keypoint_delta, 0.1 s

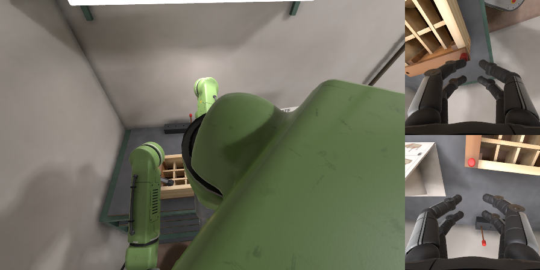R 13 608 539, 0 100 0, -97 0 -22, 38, tips 18 -27 147, 18 27 147, -18 26 147, -18 -26 146. L -215 637 264, -24 97 6, -25 -1 -97, 22, tips 18 19 146, 18 -19 146, -18 -19 146, -18 18 146. Base. Head -64 49. Camera 806, 0 76 65, 100 0 0

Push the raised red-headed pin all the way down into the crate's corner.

R500500500504500501495500499t500501500i500500500m500500500r500500500 L500506501498500494500501503t500500500i500497501m500500500r500500500 E500500
